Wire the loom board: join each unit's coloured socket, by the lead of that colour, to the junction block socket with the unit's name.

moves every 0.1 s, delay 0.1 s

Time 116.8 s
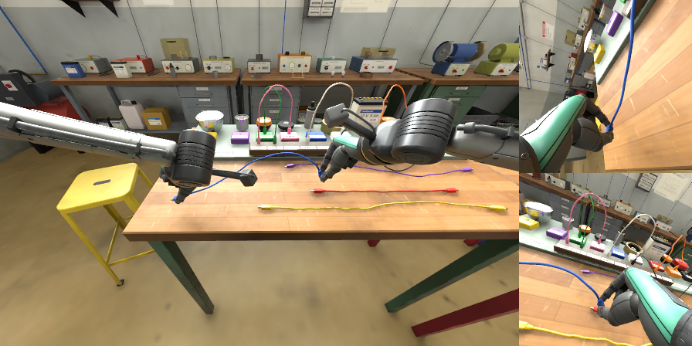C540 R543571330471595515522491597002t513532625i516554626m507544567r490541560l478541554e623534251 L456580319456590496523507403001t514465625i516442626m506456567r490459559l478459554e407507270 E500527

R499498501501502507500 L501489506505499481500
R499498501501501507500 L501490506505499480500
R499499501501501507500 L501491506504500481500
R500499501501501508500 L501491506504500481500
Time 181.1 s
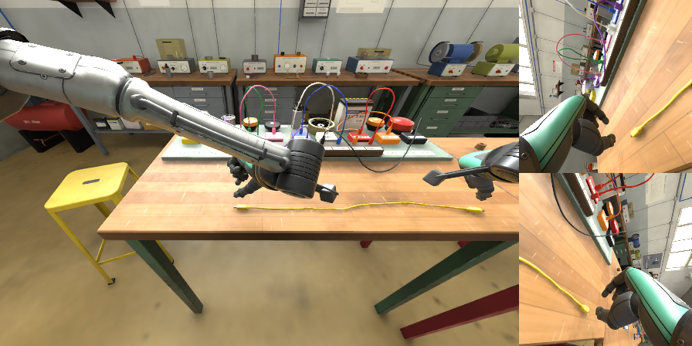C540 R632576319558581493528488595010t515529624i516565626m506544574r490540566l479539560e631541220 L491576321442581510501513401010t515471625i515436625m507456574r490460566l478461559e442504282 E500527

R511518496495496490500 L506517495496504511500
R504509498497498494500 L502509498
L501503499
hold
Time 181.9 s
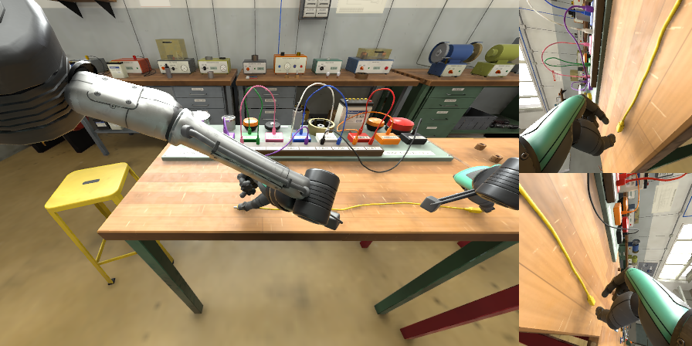C540 R639585317570570490520493598010t515529624i516565626m506544574r490540566l479539560e631542219 L494585318430571508494506400010t515471625i515436625m507456574r490460566l478461559e452508284 E500527

R500515499500498500500t500503500i500496500 L501515500500497500500t500496500i500501501
R500511500t500505500i500494500 L501512500t500494500i500503501
R500507500i500493500 L500508500t500494500i500504500
R500503500t500504500i501493500 Lt500494500i501507500
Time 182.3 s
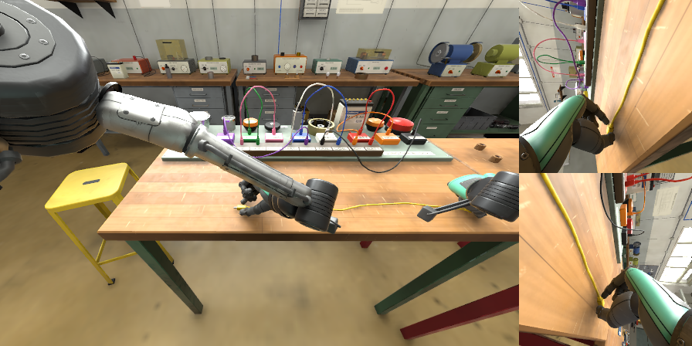C540 R639590317571570492518493598005t515532624i516561626m506544574r490540566l479539560e631542218 L494591318430571506498506400006t514468625i515437626m507456574r490460566l478461559e455512285 E500527

Rt500504500i501493499 Lt502494500i501507500
Rt501500500i501497499 Lt502494500i501506500
Rt502504499i501494498m500500499r500500499 Lt502497499i500504499
Rt502509497i501490496m500500497r500500497l500500498 Lt502492497i501507497m500500499r500500498
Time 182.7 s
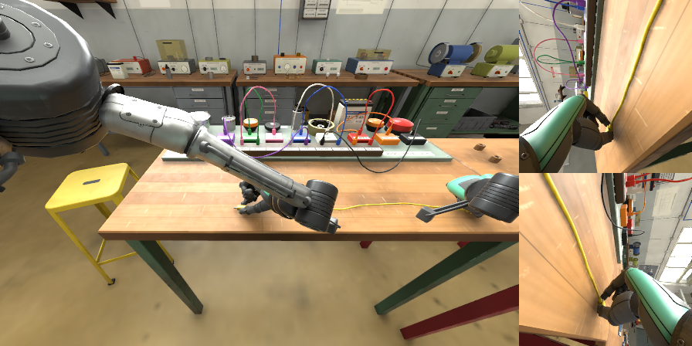C540 R639590317571570492517493598002t514534624i516557626m506544574r490540566l479539560e631542219 L494591319430571506498506400001t513465625i516442627m507456574r490460566l478461559e455512286 E500527

Rt503510497i502489496 Lt503488495i502511495m500500497r500500497l501500497
Rt503511497i502489497m500500497r500500497l501500497 Li502511496
R500500500t503510497m500500497r500500497 L500500500t503489497i502512496m500500497r500500497
R500495500m500500497l501501497 L500495500m500500497r500500497l501499498
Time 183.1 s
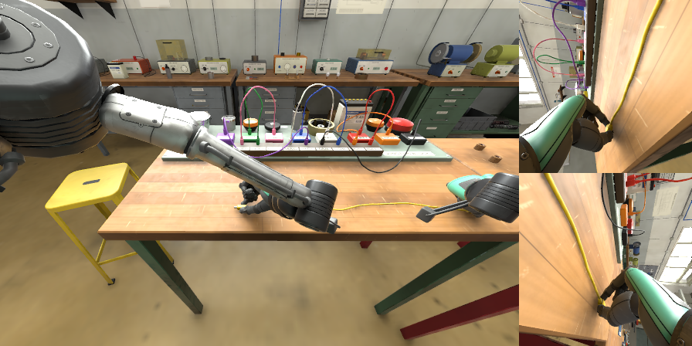C540 R639590317571570492518493598001t514534624i516556626m506544571r490540563l479539557e631542219 L494591319430571506498507400000t513463624i516442626m507456572r490460564l479461557e455512286 E500527

R500489500t502510497m500500497r500500497 L500489500m500500497l501499498
R500484500t501509498i501491497m500500497l500500498 L499484500t501492498i501508498m500500497r500500497l500499498
R500484500t501505499i501494498m500500497r500500497l500500498 L499484499t501494499i501505499m500500497r500500497l500500498
R500490499i501495498r499501499l500501499 L500490499r500499498l500499499
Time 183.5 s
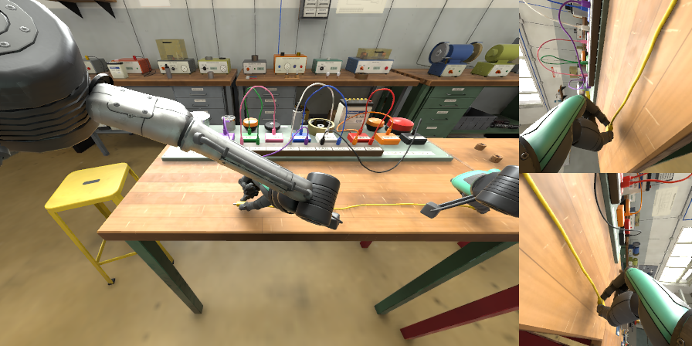C540 R639586317571570492517493598001t515534624i516556626m506544567r491540560l479540554e631542218 L494586318430571506498506400000t514464625i516442626m507456568r490460560l479460554e453511285 E500527

R500496500 Lt501494498i501506498m500500499
Ri500495498m500500501 Lm500500501r499499500l500500501
Rr500501501l500500501
hold
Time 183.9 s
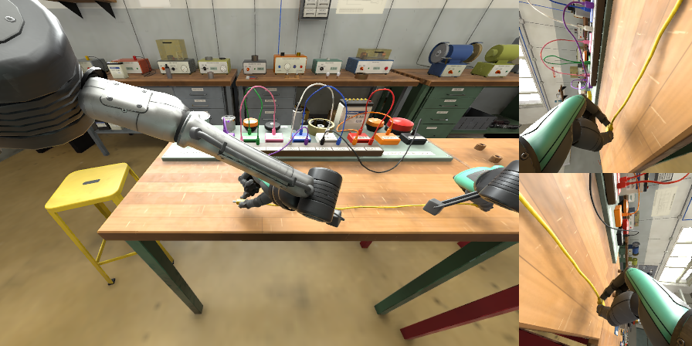C540 R639584317571570492518493598002t515534625i516556626m507544566r490541559l479541554e631542218 L494585318430571506498506400000t514464625i516442626m507456567r490459559l479459554e453509285 E500527

R499498499501500501500 L499499500
R494495500502502502500 L498495501500499497500
R488490501504504505500 L495489502501499494500
R479483502507506507500 L491483505503498490500e476486494
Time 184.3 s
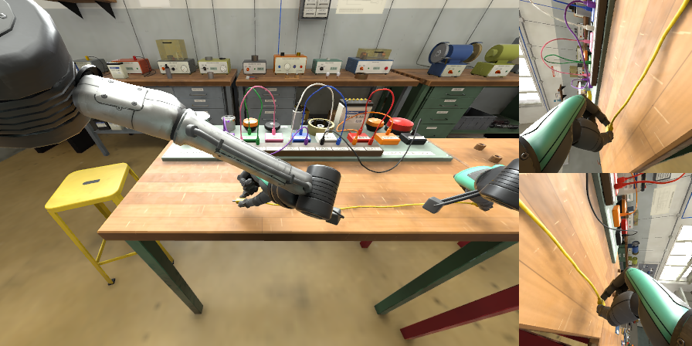C540 R638584317570571492519492598002t515534624i516556626m507544567r490542560l478541554e631542218 L494584319431572506498506400001t514464624i516442626m507456567r490459559l478460554e452509285 E500527

R470477503510508509500 L487478509504497487500
R461477504511509511500 L484476515504496485500
R455478506510509511500 L481477520503497485500
R451481508510509511500 L478479524503497485500
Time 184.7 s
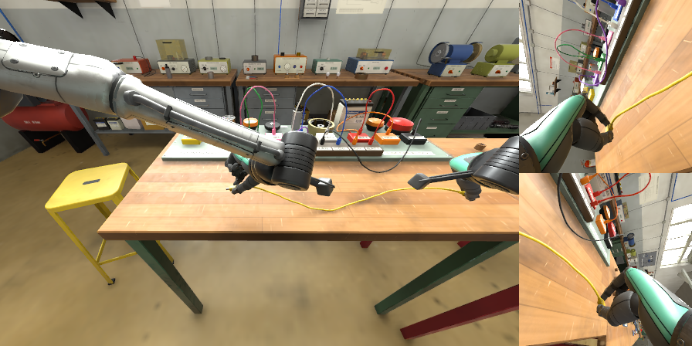C540 R624575318558582496532482593002t515534624i516556626m507544567r490542560l478541554e631540222 L489575324446584507505511401001t514464624i516442626m507456567r490459559l478460554e440504282 E500527

R449483509510509511500m500500501 L476481526504497485500
R448486510510509512500e491476537 L476484528504496485500e476502492
R447488510510509512500t500505498e487473538 L476486529504497486500e467504489
R448488511511509511500t500506498e484475539 L476488530504497485500e468509490
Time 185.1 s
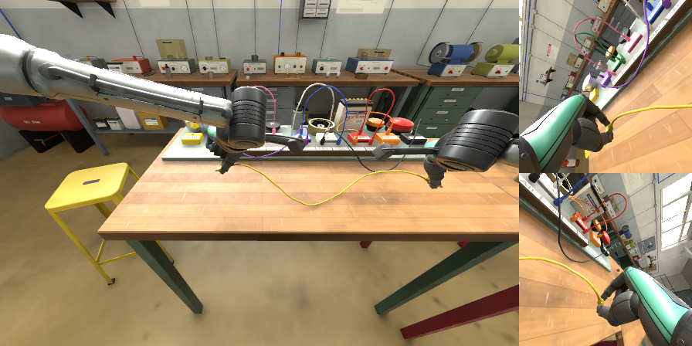C540 R602569323544590503546475585002t515534624i516556626m507544568r490542560l478541554e629533236 L481568335464593509512514402001t514464624i516442626m507456567r490459559l478460554e424504278 E500527

R447491512510509511500t500507498i501493498m500500499e480480540 L475491530504497485500e468512490
R447491514510509512500t501508498r500500499l500500499e477482540 L476492531504497485500e474512491
R448492514510509512500t501509497i501491497m500500498r500501498l500500498e474485539 L476493531504497486500e477511491
R448493514511509512500i502490497m500500497e471488538 L476494531504497486500
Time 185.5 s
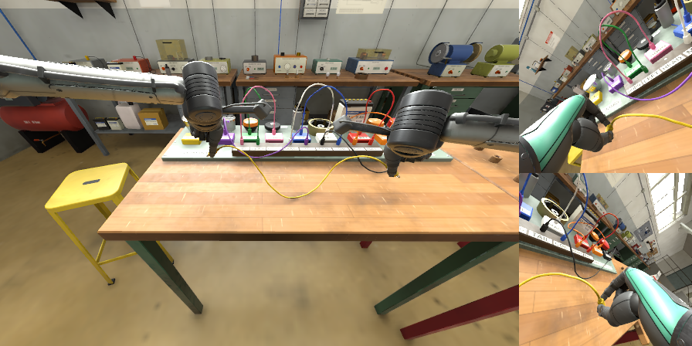C540 R580565328530595512561471574001t514534624i516556626m507544567r490542559l478541554e621524252 L471565348484598513519516403001t514464624i516442626m507456567r490459559l478460554e412508274 E500527

R448494515511509512500t502510497i502489496r500501498l500501498e468490537 L476495531504497485500
R448495517511509512500m500501497r500501498e467493535 L476496531504497485500r500500501
R449496518510509511500e464497535 L476498531504497485500
R449497519510509511500t501510497e461492530 L477499531504497485500t501492498i501508498r500499500
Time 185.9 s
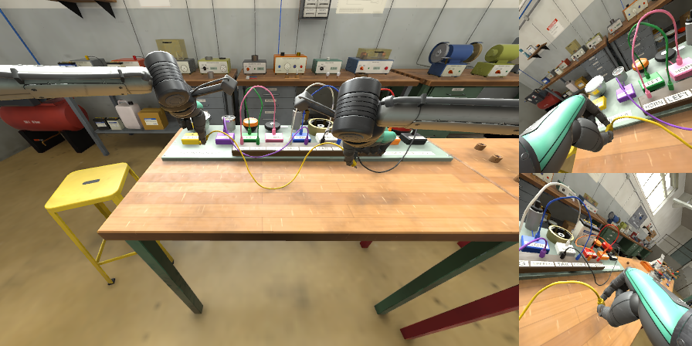C540 R558563335517596524574472561001t515534624i516556626m507545564r490543557l478542552e608519267 L462563361504598517527516405001t514464624i516442626m507456567r490459560l478460554e404513271 E500527

R450498521511509512500e458488526 L477499532504497485500m500500499r500499499l500500499
R451498523512509512500e458493524 L477500531504497486500t501490497i502510497m500500498r500499498l500499498
R452500525511509512500e458502523 L477502531504496486500t501489497i502511496m500500497r500499497e496509500
R455502528511509511500e476504512 L478504531504496485500t502488497m500500497l500499498e498516504
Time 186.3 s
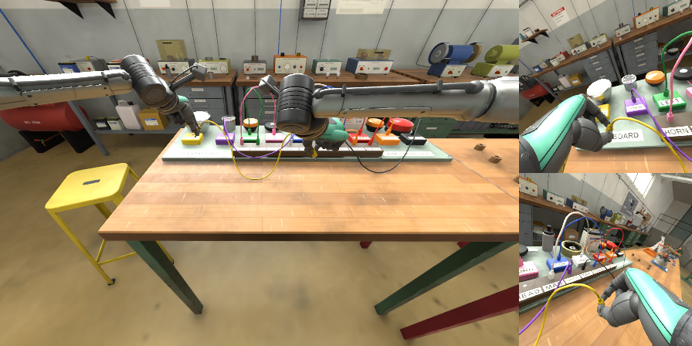C540 R537562345505593537586477546001t514534624i516556626m507545563r490543556l478542551e591516279 L454563374523595522534514407000t513464624i516443626m507456566r490458559l478459553e401518270 E500527

R458502532511509511500e458510518 L478504532504497485500r500499498e499517504
R462505536511509511500e458514516 L477507531504497485500m500499498
R467507540511509511500 L478506531504497486500
R479508542511508511500 L480507529504496486500
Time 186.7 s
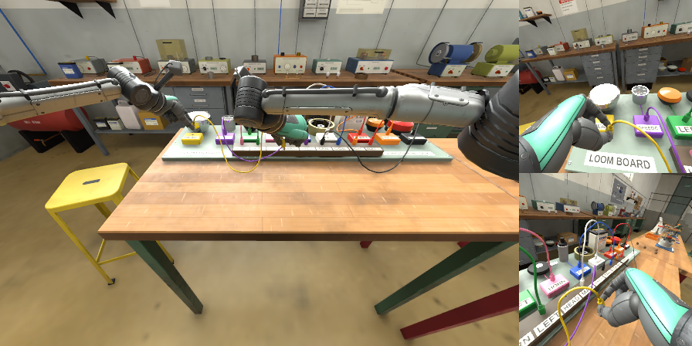C540 R520563359497586550594485532001t514534624i516556626m507545563r490543556l478542551e574521287 L445565388542586528541510409000t512464625i516443626m507455563r490457557l478458552e401525272 E500527

R489509541511508511500 L483508527504496485500
R499509537512509512500 L485509523504497485500
R505509532511509511500 L487509519504497486500
R508511524509507509500 L490511514503497488500
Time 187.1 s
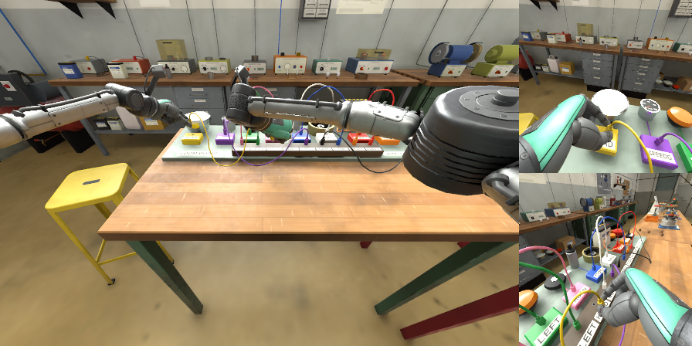C540 R515567376491577563598497518001t514534624i516556626m507545563r490543556l478542551e562528290 L439568399557575534546505411000t512464625i516443626m507455563r490457557l478458552e404532276 E500527

R507513516507505507500 L493513509503497491500t503492497i501508497
R505513508 L497513505t503495498i500505498m500501502r500500501
R502510502502501501500t502507498i501494498 L499511501t503494498m500501503r500501502l501501502
R501505500501500500500t502504499i500496499m500499501r500499501 L501506500m500501503
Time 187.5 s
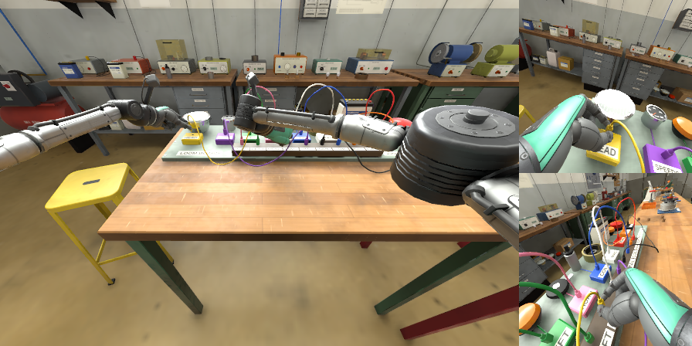C540 R517572382489571570599504512001t514534624i516556626m507545563r490543556l478542551e560533290 L436573402564567538549503413001t513464624i516442626m507455564r490457557l478458552e406539278 E500527

R500502499t502505499m500499503r500499502l501499502 Lm500501503r500501502l501501502
hold
Rm500500503r500499502l501499502 L500499499
hold
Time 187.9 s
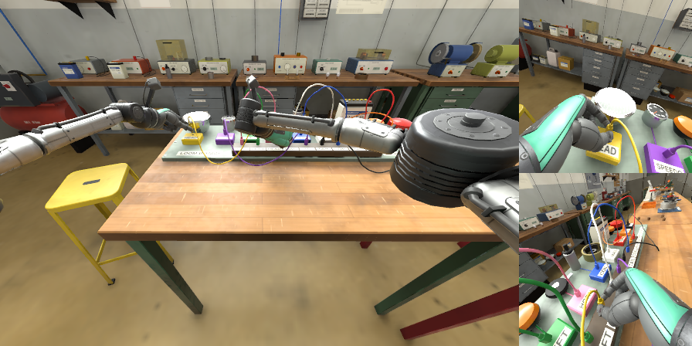C540 R517573382489570570599504512001t515534624i516557626m507544566r490542558l479541553e560534291 L436574402563567538549503413000t513464624i516442626m507456567r490458559l479460554e406540278 E500527

hold
R500500500500500499500 L500500500499500500500
R500500500501500498500
R500502499501500496500 L501501500498501500500
R500502499501500496500 L500502499498501501500
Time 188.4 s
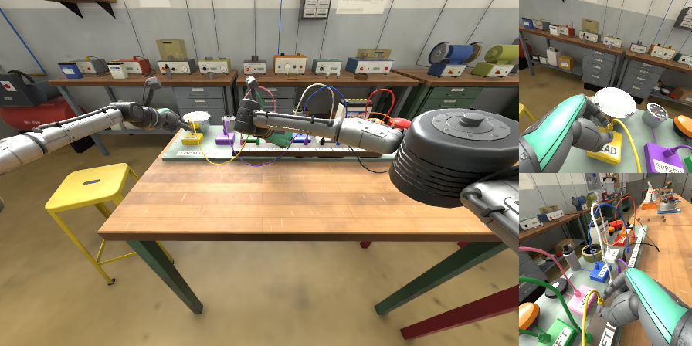C540 R517573382490570571599502512002t515534624i516557626m507544567r490541559l479540554e560534291 L436574402563568538549502413000t513464624i516442626m507457567r490458559l479460554e406540278 E500527

R500503499501500497500 L500503499
R500504500 L500504500
R500504499500500499500 L500504500
R501503500 L501503500
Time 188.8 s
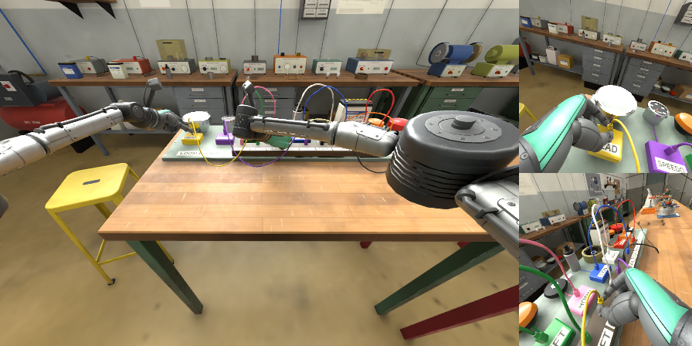C540 R517574382493570571599498512002t515534624i516557626m507544567r490541559l479540554e559535291 L436575402563569536549501413000t513464624i516442626m507457567r490458559l479460554e407540279 E500527

hold
Rt500505499i501494498m500499501r500500501l500500501 Lt500493498i501506498r500500501l500500501
Rt499506498i501493497r499500500 Lt500492498i501507498
Rt499507498i501492497m500500499l500500499 Lt501491498i502508498m500499499r500500499l500500499
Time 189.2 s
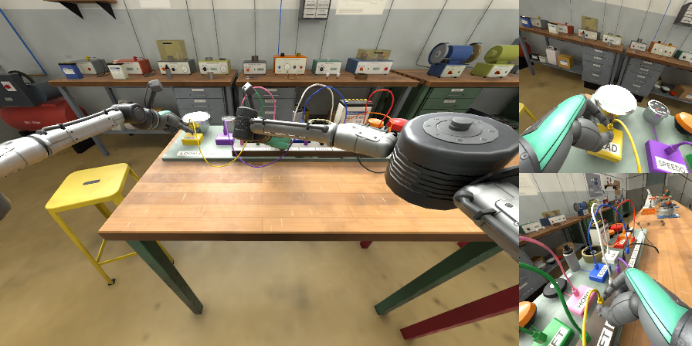C539 R517575382493570571599497512001t516534624i516557626m507544567r490541559l479540554e559535291 L436576402563569536549501413000t514464624i516442625m507456567r490458560l479460554e407541279 E500527

Rt500511497i502489497r500501498 Lt502488497i502511497
R500504501t501518494i503483494m500501498 L500504501t502481493i503519493m500499498
R500507502t503525490i505475489m500500498l500501499 L500508502t503474489i504526488r500499498l500499499
R500510502i505475488m500500498r500501498l500501499 L500511503m500500498l500499499
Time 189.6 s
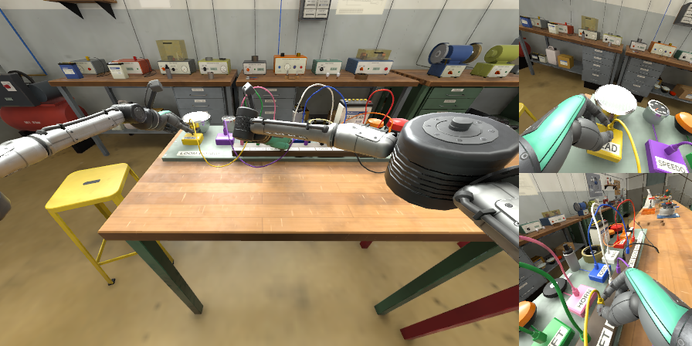C539 R517575382493570571599497512001t515535624i516556626m507544566r490542559l478540553e559535291 L437576402563569536549501413000t514464625i517442626m507456566r490458559l478460553e407541279 E500527

R499511503t503525490i505474488m500500498l500501498 L499512503t503474489m500500498r500499498l500499498
R499512503t502525490m500501498 L500514503
R499512503 L500515503m500500498
R499511503
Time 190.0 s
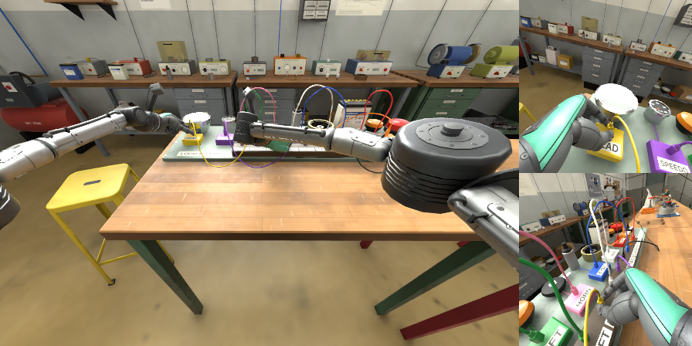C539 R518578383493569572599497512000t516535624i516555626m507545564r490543557l478542551e558537292 L436578404563568537549502413000t515463624i517443626m507455564r490457557l478459551e408542281 E500527

hold
hold
hold
L501511502
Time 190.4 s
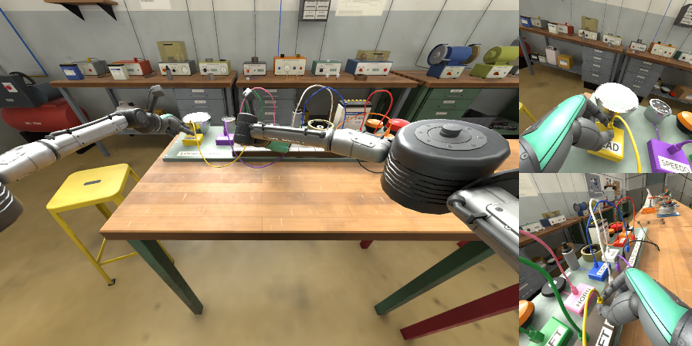C539 R518578384493569572599497512000t516535624i516555626m507545563r490543556l478542551e558537292 L436579404564568537549502413000t515463624i517443626m507455563r490457556l478459551e409543281 E500527

hold
R499509503 L501510502
R499504501 L500505501t500475489r500499499
R499500499t500519493i504481492 L499500500t500481493i503520492r500500499
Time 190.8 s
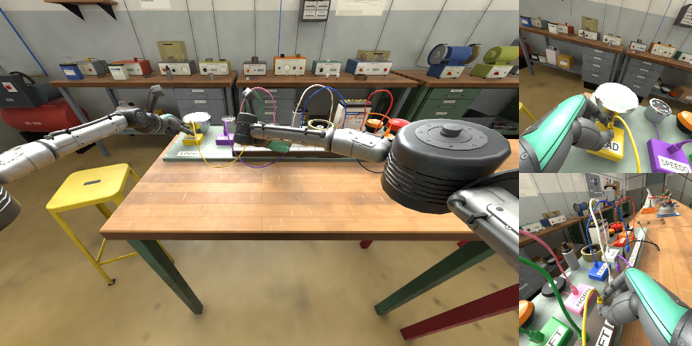C539 R518578383493569572599497512000t516535624i516555626m507545563r490543556l478542551e558537292 L436579404563568537549502413000t515463624i517443626m507455563r490457556l478459551e408543281 E500527

R499499499t500507498i501493498e501493500 L499499499t500493498i501507498r499500500
Rt500499500i500501500e499495500 Lt501500500i500499500r500500501
Rt501499500 Lt501501500i498499500
Rt501498500i500501500 Lt501502500i499499500
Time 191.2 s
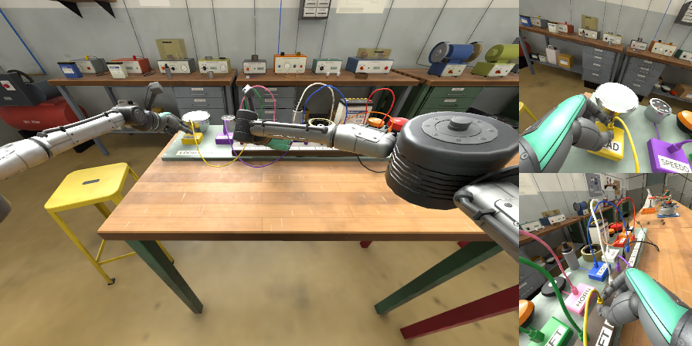C540 R517577382493570571599497512002t515534624i516557626m507545563r490543556l478542551e559535291 L436578402563569536549501413001t515464625i517441626m507455563r490457556l478459551e407541279 E500527

Rt501498500i500501500 Lt500502499i499499499
Rt500494500i499506499m500500502r500499501l500499501 Lt500505500i499495499m500500502r500501501l500501501
Rt499493500i499510498m500501504r500498504 Lt500507500i499492499r500501502
Rt499496500m500499505r500499504l501498505 Lm499500505r500503504l501502505
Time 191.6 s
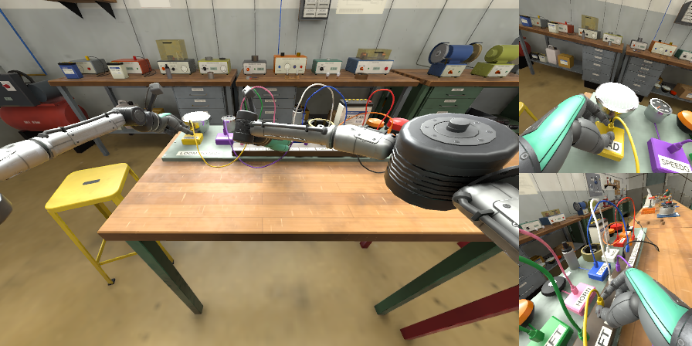C540 R517577382493570571599497512008t516530624i516560626m507545564r490542557l478541551e559535291 L436578402563569536549501413006t515468624i516438625m507455563r490457557l478459551e407542279 E500527

Ri499505500m499498507r500499503l501499504 L500500500i499497500m500503506r500501503l501501504
R500500500i500500501r500498504l501498504 Lm500502508r500503504
Rr500498504l500500504 L500500500m500501504r500502503l501501503
Rm500500502l500500504 Li500501500m500500502r500501503
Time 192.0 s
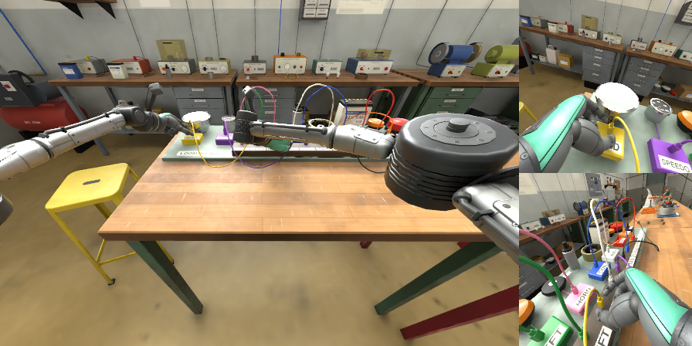C540 R517577382493570571599497512013t515527624i515568626m506543571r490540562l479539556e559535291 L436578402563569536549501413012t515472624i515433625m507458571r490460562l478460556e407542279 E500527

Rm500500502r500500502 Lm499499502
R500499499m500500502r500500502 L500499500r500499501l500500502
R500496497m500500502 L497496498r500499501
R501491494r500501501 L495491496m500499502r500499502
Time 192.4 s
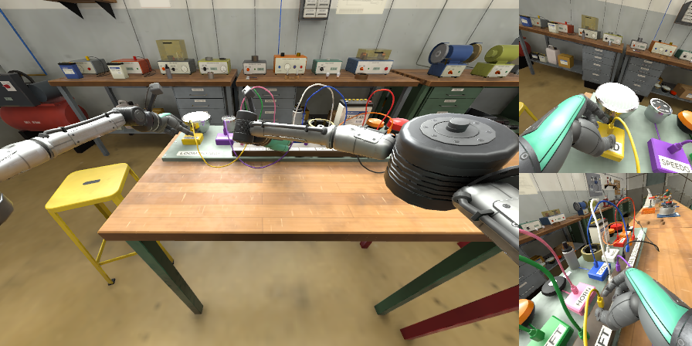C540 R517577382493570571599497512013t515527624i515567626m506543573r490540565l478539559e559535291 L436578402563569536549501413012t515473624i515433625m506457573r491461564l479462558e407542279 E500527

R502485489 L491485493e490490494
R502481484 L490482490
R504481478501500500500 L490483482501500499500
R508483474 L494486473
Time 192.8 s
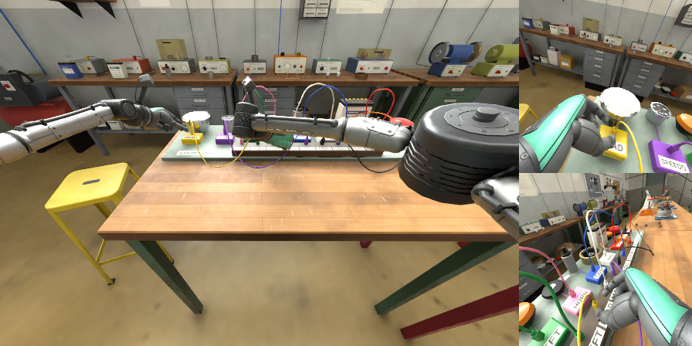C540 R518571377493570571599498512013t515527624i515566626m506543574r490540566l478539560e562532290 L432572399563569536549501413013t515473624i515433625m506456574r491460566l479461559e403538276 E500527

R515484469501500500500e530487494 L497488462
R523484465e536485491 L500487455
R531485465 L500488450
R536488468 L501489449
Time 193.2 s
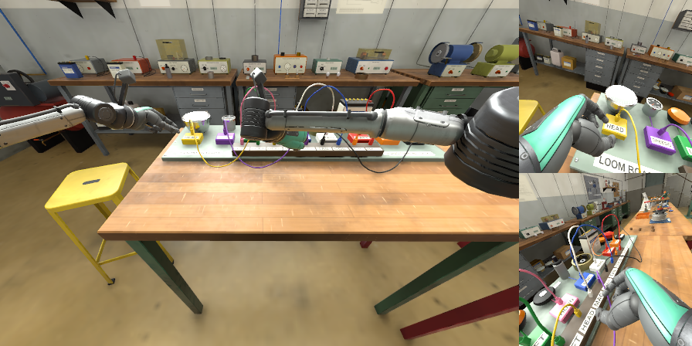C540 R525564364493568573599497512013t515527624i515566626m506543574r490540566l478539560e575527288 L431567383563568537549502413013t515473624i515433625m506456574r491460566l479461559e391534264 E500527

R541491472 L501489449
R543494476e543497479 L501490449
R545496480e541496476 L500491450
R543497483 L500492453
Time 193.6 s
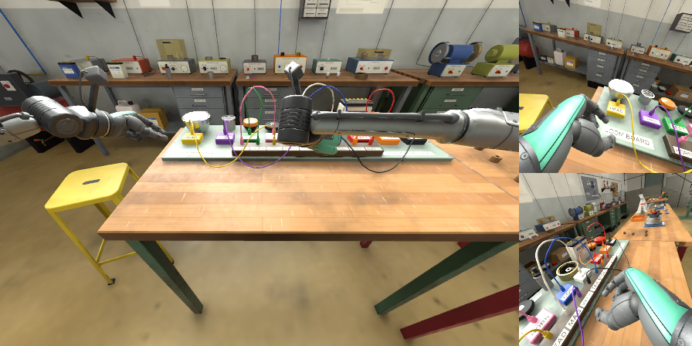C540 R541561352493568573599498512013t515527624i515566626m506543574r490540566l478539560e593525281 L431563362563568537549502413013t515473624i515433625m506456574r491460566l479461559e380534246 E500527

R533499488 L500495464500501500500
R522500493 L500498476
R511501498 L500500489
hold
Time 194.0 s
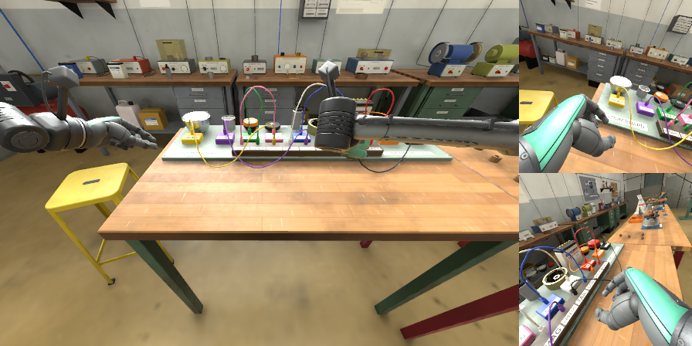C540 R553560348493569572599498512013t515527624i515566626m506543574r490540566l478539560e605525272 L431561350563568538549503413013t515473624i515433625m506456574r491460566l479461559e376537233 E500527

L500500500
hold
hold
hold
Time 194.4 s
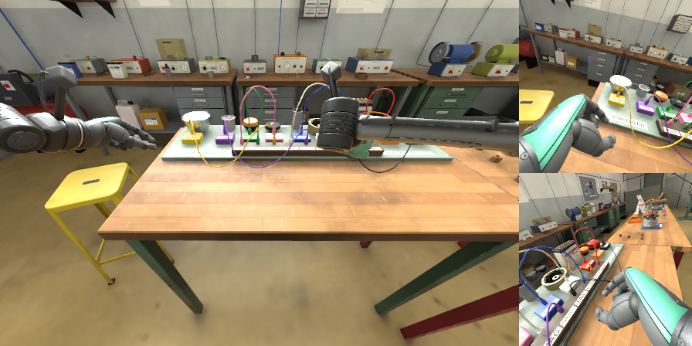C540 R554560348493569572599498512013t515527624i515566626m506543574r490540566l478539560e606525271 L431561349563568537549502413013t515473624i515433625m506456574r491460566l479461559e376537232 E500527

hold
hold
hold
hold
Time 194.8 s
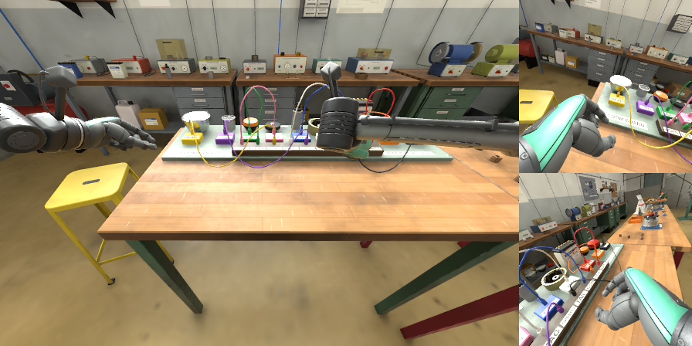C540 R554560348493569572599498512013t515527624i515566626m506543574r490540566l478539560e606525272 L431561349563568537548502413013t515473624i515433625m506456574r491460566l479461559e376537232 E500527

hold
hold
hold
hold
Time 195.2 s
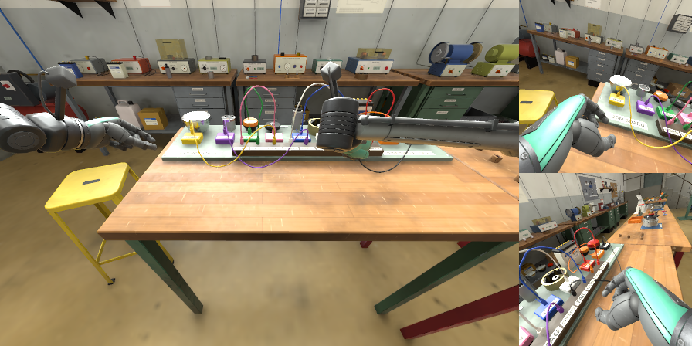C540 R554560348493569572599498512013t515527624i515566626m506543574r490540566l478539560e606525272 L431561349563568537548502413013t515473624i515433625m506456574r491460566l479461559e376537232 E500527

done
